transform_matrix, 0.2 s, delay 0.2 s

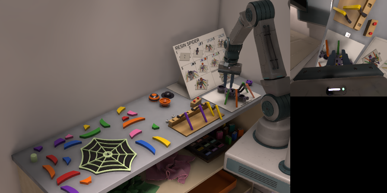R 416 -262 117, -1 2 -100, 95 31 0, 20. Base. Camera -400 1453 1108, 54 -68 -50, -78 -62 0
matrix: -0.311 0.950 -0.008 0.416 0.950 0.311 0.015 -0.262 0.017 -0.003 -1.000 0.117; gripper: 0.020
base: 0.000 0.000 0.000

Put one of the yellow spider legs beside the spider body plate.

matrix: -0.745 0.662 -0.079 0.409 0.661 0.749 0.045 -0.180 0.089 -0.019 -0.996 0.124
